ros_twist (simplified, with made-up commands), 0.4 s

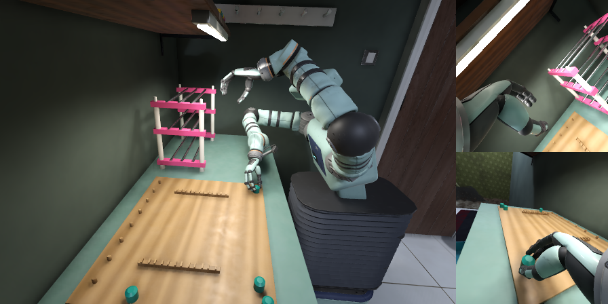R 427 150 30, -33 44 -83, 70 71 10, 23, tips 14 25 105, 19 61 107, 3 59 108. L 541 170 385, 42 -7 -90, -89 16 -43, 40, tips 13 -11 105, 17 -64 105, 4 -65 106. Base. Camera 509 869 512, 5 -90 -42, -100 -7 4

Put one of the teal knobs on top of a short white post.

right_twist: {linear: {x: 0.000, y: 0.000, z: 0.000}, angular: {x: 0.00, y: 0.00, z: 0.00}}
right_gripper: {position: 0.006}
right_thumb: {thumb_x: -0.003, thumb_y: -0.001, thumb_z: 0.000}
right_index: {index_x: -0.001, index_y: -0.016, index_z: -0.001}
right_middle: {middle_x: 0.000, middle_y: -0.012, middle_z: -0.003}
left_twist: {linear: {x: 0.000, y: 0.000, z: 0.000}, angular: {x: 0.00, y: 0.00, z: 0.00}}
left_gripper: {position: 0.041}
left_thumb: {thumb_x: 0.000, thumb_y: 0.000, thumb_z: 0.000}
left_index: {index_x: 0.000, index_y: 0.000, index_z: 0.000}
left_middle: {middle_x: 0.000, middle_y: 0.000, middle_z: 0.000}
cmd_vel: {linear: {x: 0.000, y: 0.000}, angular: {z: 0.000}}
